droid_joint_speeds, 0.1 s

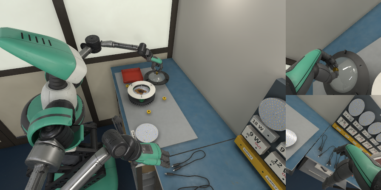R joints 112 110 -69 132 -87 79 -157, 388 -391 1017, 0 0 -100, 100 0 0, 96, tips 15 -12 123, 21 106 124, 4 106 125, -13 107 122, -28 104 102. L joints 120 56 -109 86 78 -53 35, 667 303 910, 3 1 -100, -100 2 -3, 9, tips 15 -33 124, 24 -56 125, 6 -58 126, -10 -43 56, -22 -42 51. Torso joints 167. Base. Camera 296 -664 1605, 19 72 -67, 96 -27 -1

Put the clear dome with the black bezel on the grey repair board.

[0.00, 0.00, -0.01, 0.00, -0.01, -0.01, 0.00, 0.00, 0.000, 0.000, 0.000, 0.000, 0.000, 0.000, 0.000, 0.000, 0.000, 0.000, 0.000, 0.000, 0.000, 0.000, 0.000, -0.04, -0.02, -0.09, -0.02, -0.04, 0.12, 0.05, 1.00, 0.000, 0.000, 0.000, 0.000, 0.000, 0.000, 0.000, 0.000, 0.000, 0.000, 0.000, 0.000, 0.000, 0.000, 0.000, 0.002, 0.000, 0.000, 0.00]
